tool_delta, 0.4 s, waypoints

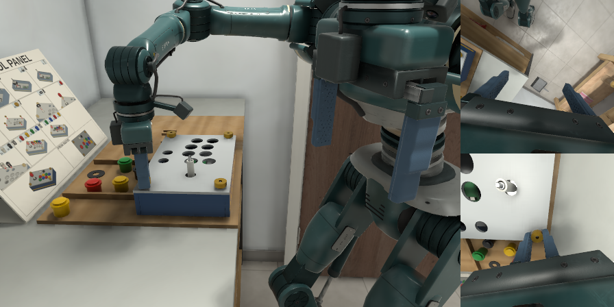R -166 318 581, 0 100 0, 22 0 -98, 23. L 119 145 303, 0 100 0, 32 0 -95, 110. Base. Camera 401, -1 42 91, 100 1 0

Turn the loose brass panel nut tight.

R501500500500500597491 L500500500 B500500500
